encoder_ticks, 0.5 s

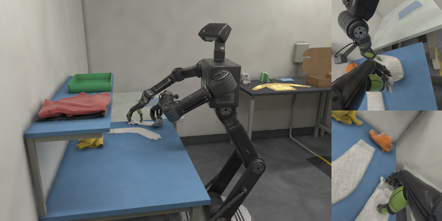R joints 60 59 -85 93 37 -47 64, 538 -339 843, 1 -1 -100, 99 -14 1, 69, tips 15 5 124, 21 88 126, 4 88 125, -13 89 122, -27 91 109. L joints 58 -6 -88 88 32 -65 45, 373 -224 886, 2 -2 -100, -61 79 -2, 0, tips 15 -59 116, 26 -56 124, 2 -58 125, -12 -54 122, -27 -55 109. Torso joints 477. Base. Camera 446 1651 1574, -6 -95 -31, -100 7 -1
2730,2721,1075,3104,2468,1514,2772,69,15,5,124,21,88,126,4,88,125,-13,89,122,-27,91,109,2711,1982,1051,3047,2412,1310,2556,0,15,-59,116,26,-56,124,2,-58,125,-12,-54,122,-27,-55,109,477,0,0,2048

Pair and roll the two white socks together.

2726,2718,1076,3100,2463,1517,2774,69,15,4,124,21,88,126,4,88,125,-13,89,122,-27,90,109,2711,1982,1051,3048,2412,1310,2556,0,21,-77,103,20,-37,115,4,-46,119,-12,-54,122,-27,-56,109,477,0,0,2048
